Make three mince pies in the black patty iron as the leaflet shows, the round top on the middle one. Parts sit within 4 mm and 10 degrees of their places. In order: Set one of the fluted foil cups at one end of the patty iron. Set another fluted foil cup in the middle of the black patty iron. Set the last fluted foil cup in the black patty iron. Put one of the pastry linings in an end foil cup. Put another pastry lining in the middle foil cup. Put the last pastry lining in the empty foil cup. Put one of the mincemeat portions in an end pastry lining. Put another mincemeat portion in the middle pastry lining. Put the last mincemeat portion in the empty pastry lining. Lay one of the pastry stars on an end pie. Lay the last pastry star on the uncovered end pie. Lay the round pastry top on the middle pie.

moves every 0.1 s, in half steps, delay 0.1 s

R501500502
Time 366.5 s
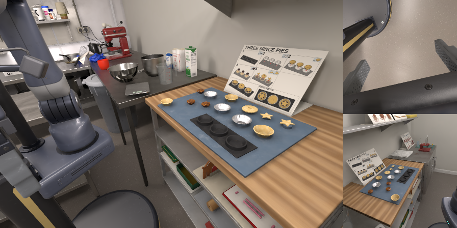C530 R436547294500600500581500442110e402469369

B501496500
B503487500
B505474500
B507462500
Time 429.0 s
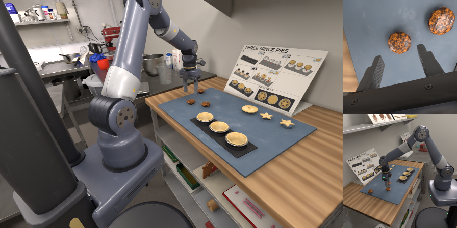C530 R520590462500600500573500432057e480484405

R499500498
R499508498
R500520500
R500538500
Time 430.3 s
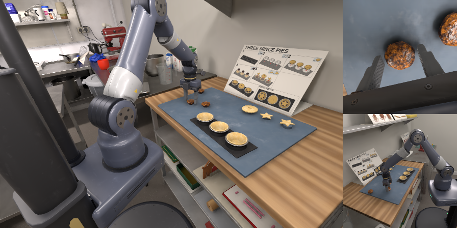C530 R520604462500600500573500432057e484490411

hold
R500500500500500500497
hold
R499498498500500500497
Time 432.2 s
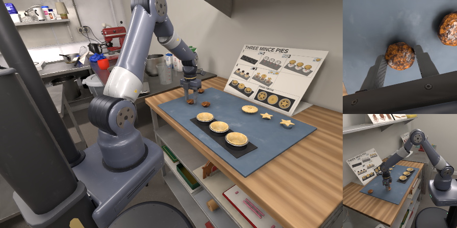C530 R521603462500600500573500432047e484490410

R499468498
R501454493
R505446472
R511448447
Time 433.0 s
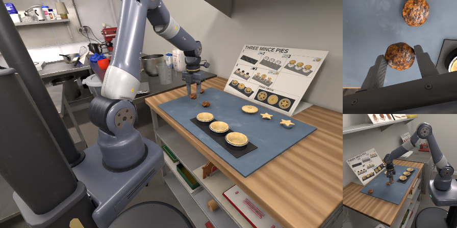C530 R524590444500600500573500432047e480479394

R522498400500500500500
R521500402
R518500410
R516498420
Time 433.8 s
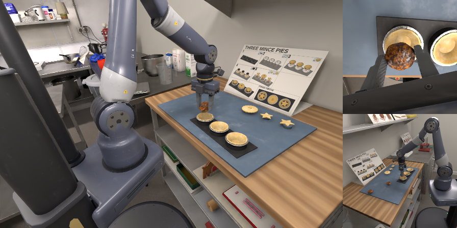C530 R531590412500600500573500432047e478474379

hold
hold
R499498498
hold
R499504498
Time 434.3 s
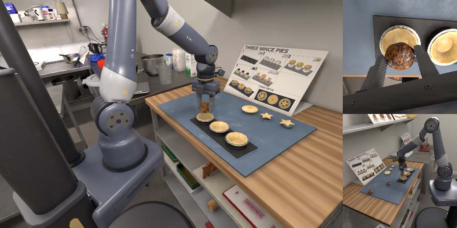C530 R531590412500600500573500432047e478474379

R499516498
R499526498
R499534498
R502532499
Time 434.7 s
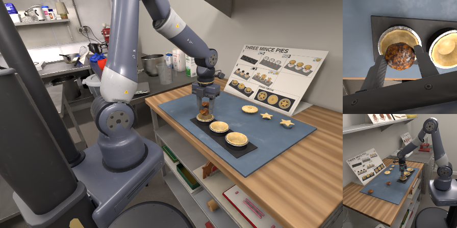C530 R531595411500600500573500432047e482475381

R502520499
R499510498
hold
R500500500500500500506
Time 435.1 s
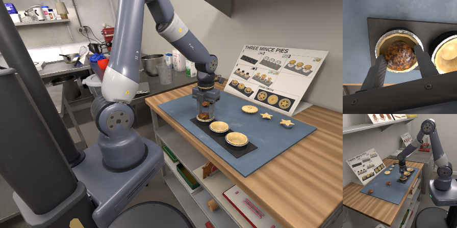C530 R531598411500600500573500432047e483476382

R500500500
hold
hold
hold
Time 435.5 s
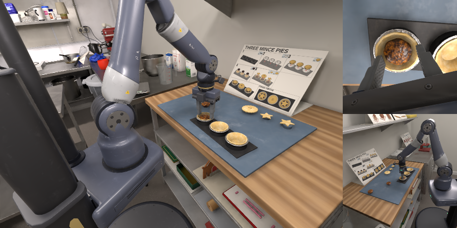C530 R531598411500600500573500432053e484476382

hold
R499490498
R498480501
R501464511
R505456526
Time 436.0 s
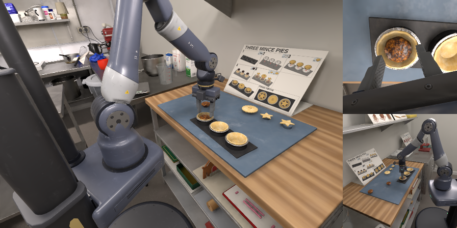C530 R531595412500600500573500432053e482476382

R511468559
R516486587500500500503
R518496602
R519500604
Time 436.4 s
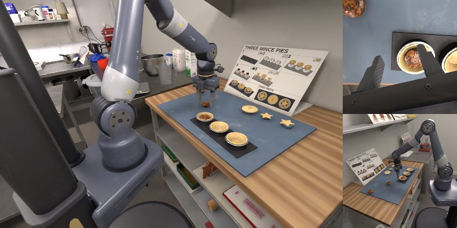C530 R535590429500600500573500432056e483478389

R518500597
R516500587
R511500563
R507500539
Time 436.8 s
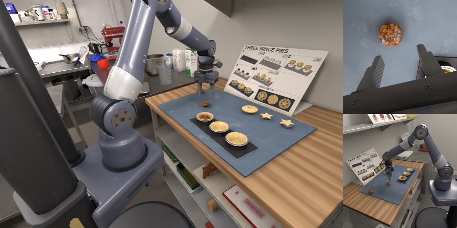C530 R538590447500600499573500432056e487483397

R503498516
R500498504502500499500
hold
hold
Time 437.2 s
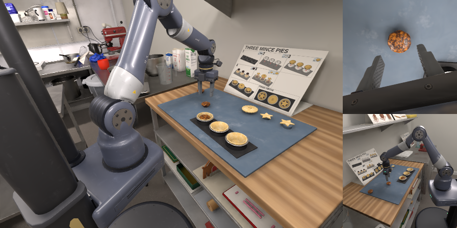C530 R539590450500600500573500432056e488486400

R501508497
R502520499
R502538499
R501550502
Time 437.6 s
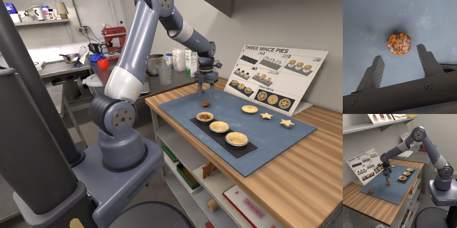C530 R539594450500600500573500432056e490487402

R500548500
R500538500
R501522497
R499512498
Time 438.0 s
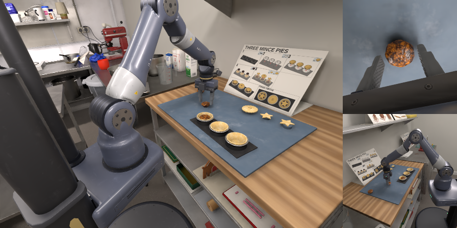C530 R539603451500600500573500432056e492490405

R499504498
hold
R499498498500500500497
R499498498500500500496
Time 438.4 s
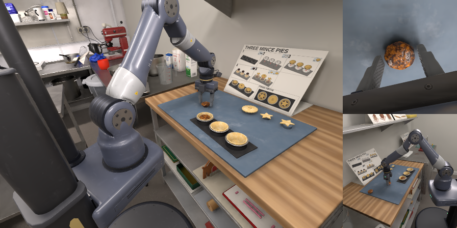C530 R539604451500600500573500432056e493491405

hold
R499498498500500500497
hold
R499500498500500500497
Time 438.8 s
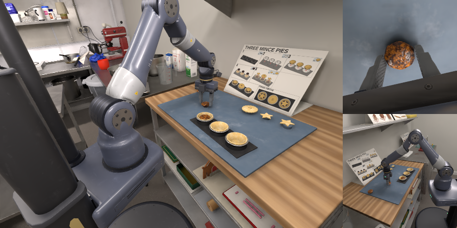C530 R539604451500600500573500432049e493491405

hold
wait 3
R499496498
R499492498
R499486498
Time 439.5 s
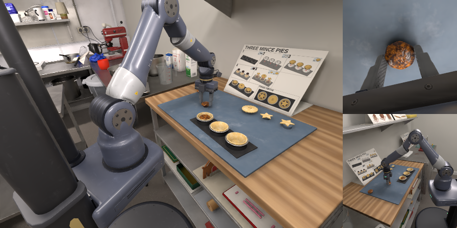C530 R539603451500600500573500432047e493491405

R499478498
R501458497
R502442490
R502446457
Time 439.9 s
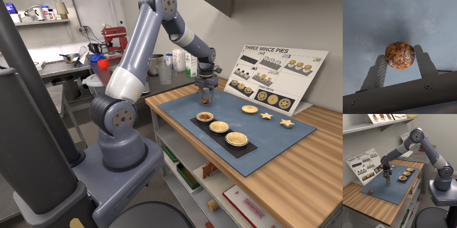C530 R539597450500600500573500432047e491489403

R504462421
R504478397
R505492390
R505498390
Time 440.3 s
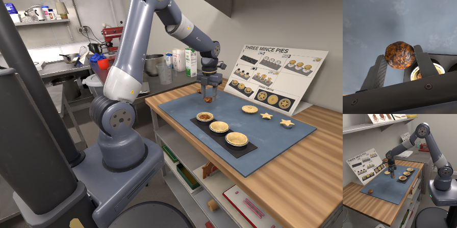C530 R540590433500600500573500432047e487482393

R505498390
R504498388
R505500390500500500500
R505500396
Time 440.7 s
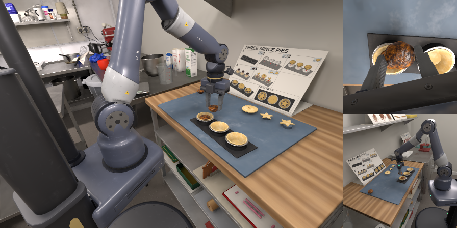C530 R541590407500600501573500432047e484476378

R503500406
R503498430
R502498457
R502498479
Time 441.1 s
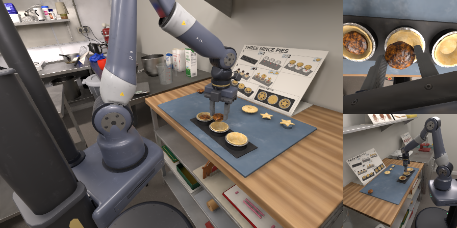C530 R541590391500600501573500432047e482474372

R499500494
hold
hold
hold
hold
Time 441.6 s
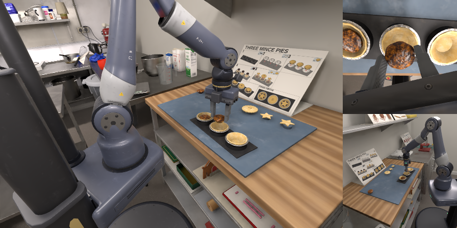C530 R541590390500600500573500432047e482474372

hold
R501500502
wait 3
R499510498
R499522498
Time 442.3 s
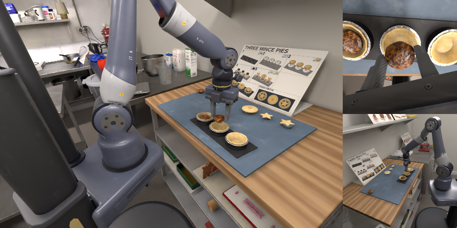C530 R541590391500600500573500432047e483474372

R499530498
R500534500
R500526500
R500514500
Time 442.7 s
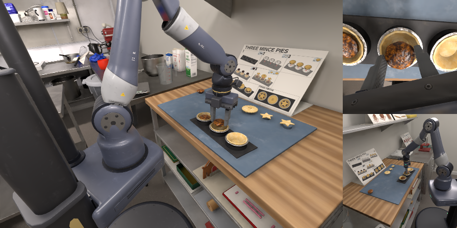C530 R541597390500600500573500432047e487476373

R499506498
R499504498500500500507
hold
hold
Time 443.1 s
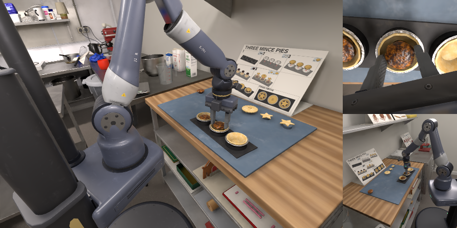C530 R541598390500600500573500432052e488477374

hold
hold
hold
R500490500
R499480503
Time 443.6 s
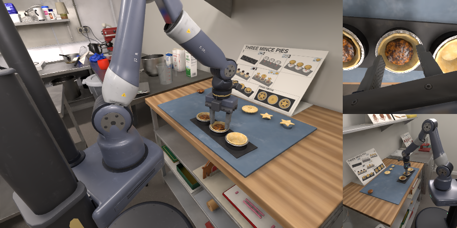C530 R541598390500600500573500432054e488476374

R499464512
R499454527
R498464558
R495484590
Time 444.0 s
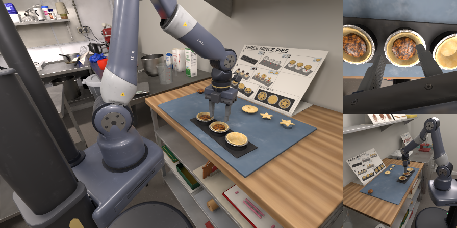C530 R541590397500600500573500432054e483475375

R495498604
R495500605
R496500607
R495500605500500500503
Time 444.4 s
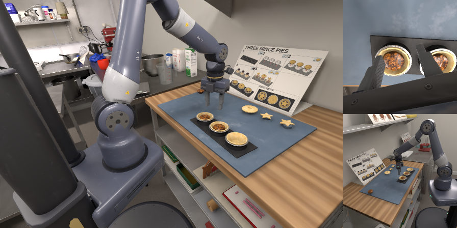C530 R541590420500600500573500432054e486478385

R495500604
R495500605
R496500603
R496500603
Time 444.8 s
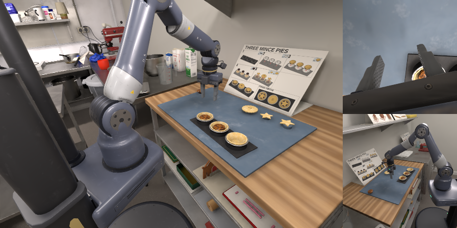C530 R540590443500600499573500432057e488484397

R495500604
R495498604
R495498604
R496500603
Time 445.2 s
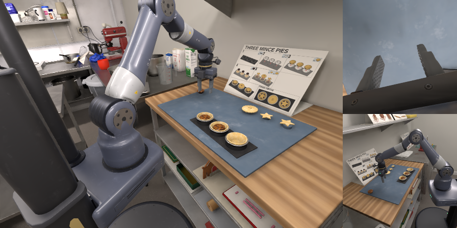C530 R540590466500600499573500432057e491493410

R497500605
R496500601502500499500
R495498595
R495498586
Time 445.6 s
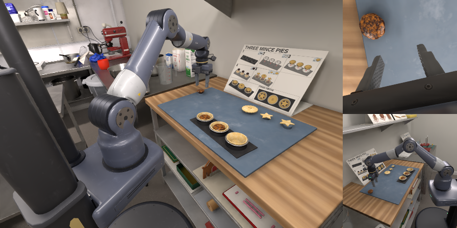C530 R539590489500600499573500432057e492507423

R497498565
R499500540
R501498517
hold
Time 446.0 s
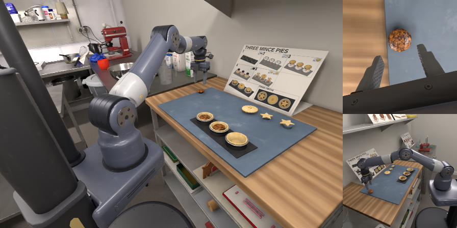C530 R539590499500600499573500432057e493516429

hold
hold
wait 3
R500496496
hold
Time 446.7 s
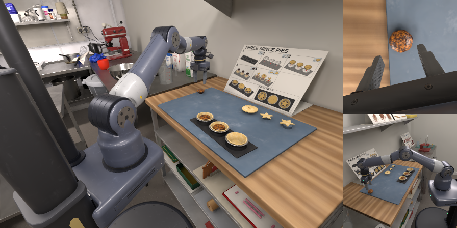C530 R539590499500600500573500432057e493516430

hold
hold
R502510499
R504524498
R505544498
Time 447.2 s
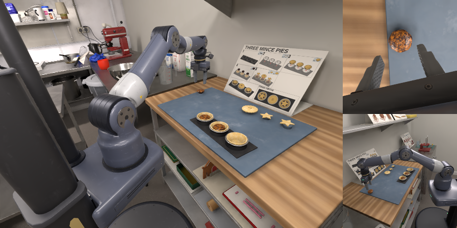C530 R539591499500600500573500432057e494518430

R504554498
R502546499
R501532497
R501518497
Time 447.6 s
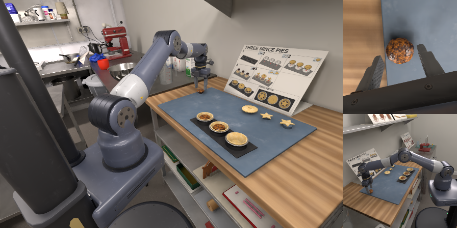C530 R540602499500600500573500432057e495521431

R501510497
hold
hold
R499498498500500500497
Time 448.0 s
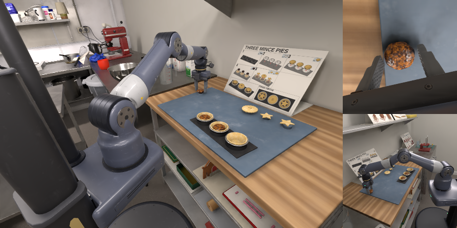C530 R540604499500600500573500432057e495522431

R499498498500500500496
hold
R499498498500500500497
hold
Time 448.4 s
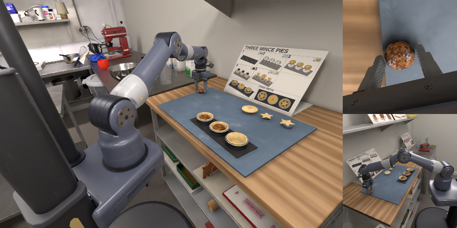C530 R540604499500600500573500432050e495522432

R499498498502500499497
hold
hold
hold
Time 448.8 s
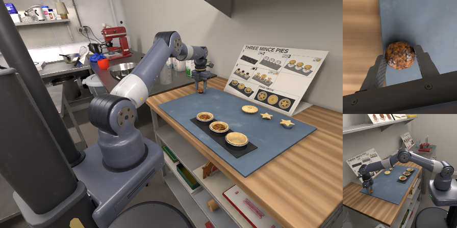C530 R540604499500600500573500432048e495521431

hold
R499494498
R499490498
R499484498
R501476497
R500458496
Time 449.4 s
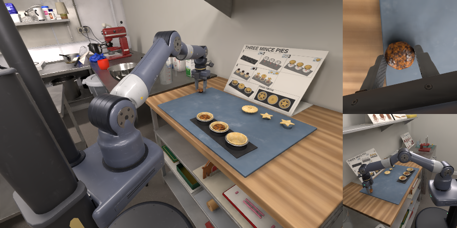C530 R540602499500600500573500432048e495520431

R501442488
R504446456
R509460419
R511480398
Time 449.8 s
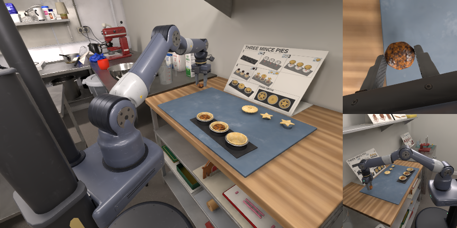C530 R541592495500600500573500432048e494513427

R510492392
R511498389498500501500
R512498391
R510498392
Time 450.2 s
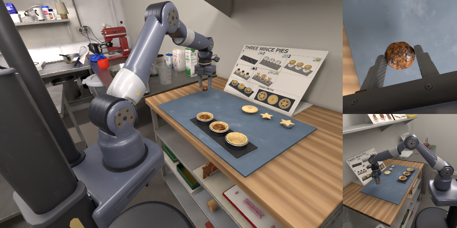C530 R543590470500600500573500432048e492494410

R509498390
R511498389
R512498391
R511498389
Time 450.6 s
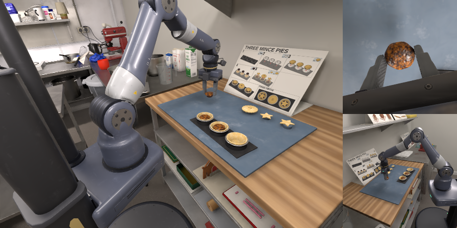C530 R545590449500600500573500432048e491487400

R509498390
R510498392
R511498394
R510498392
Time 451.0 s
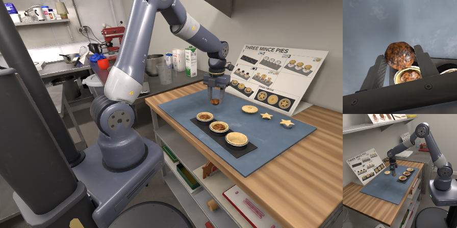C530 R547590426500600500573500432048e490481388

R512498391
R510498392
R509500390
R511500394
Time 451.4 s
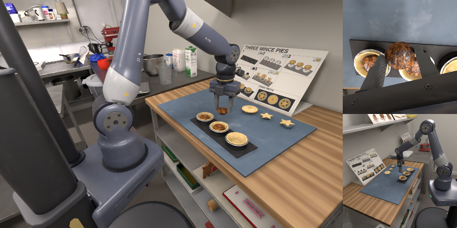C530 R549590399500600500573500432048e488477375

R511498394
R511498398
R509498410
R506500431
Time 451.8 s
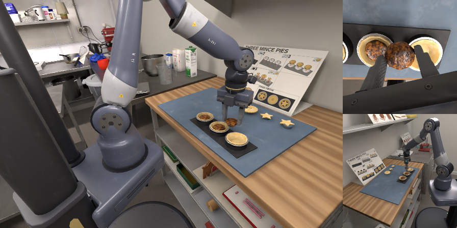C530 R551590379500600500573500432048e488476368

R504500456
R502500479
hold
hold
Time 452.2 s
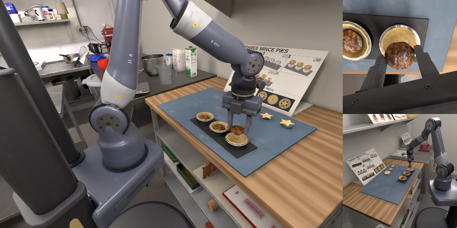C530 R552590369500600500573500432048e488476364

hold
R500498500
hold
R501498502
hold
R498500501
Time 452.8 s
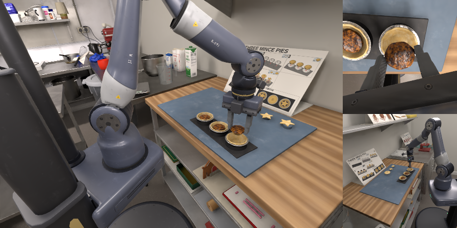C530 R552590369500600500573500432048e488476364

hold
hold
R500510500501500502500
R500522500
R500532500
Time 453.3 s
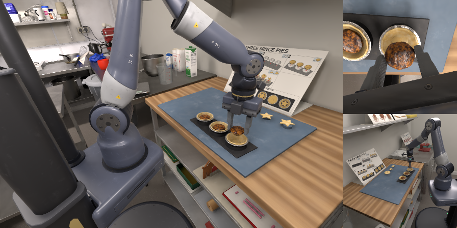C530 R552591369500600500573500432048e489476365

R498532501
R500526500
R500514500
R497506499
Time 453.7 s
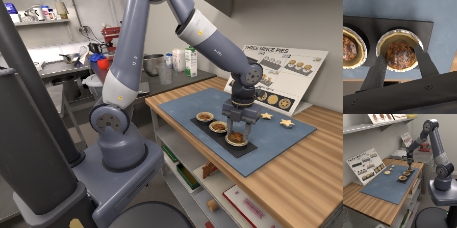C530 R552598369500600500573500432048e494479365

R497504499500500500506
hold
hold
R500498500
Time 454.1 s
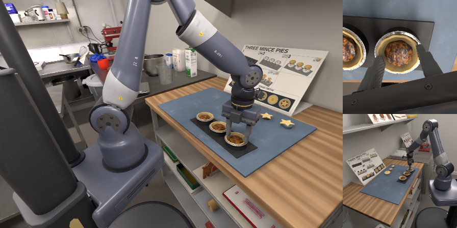C530 R552598369499600500573500432054e494479365

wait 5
R498500501
hold
hold
hold
R497490499
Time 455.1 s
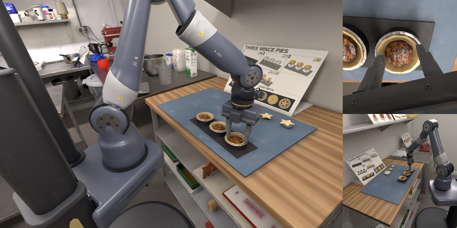C530 R552598369499600500573500432054e494479365

R500480500
R511464506
R530454513
R559466524
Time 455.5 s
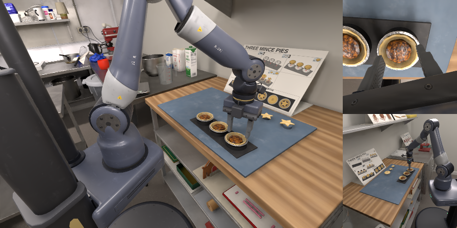C530 R555591370500600500573500432054e492477365

R586486535500498500500
R602498541
R604500540500498500503
R602502541501498497500
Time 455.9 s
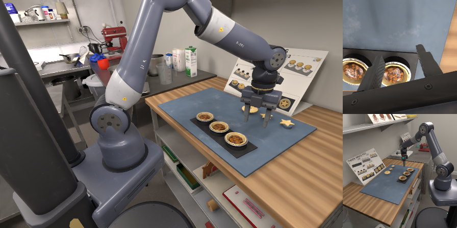C530 R575590378499600500574501433055e505486369

R600500540501498497500
R602500541
R600500540500498500500
R594500538499496498500
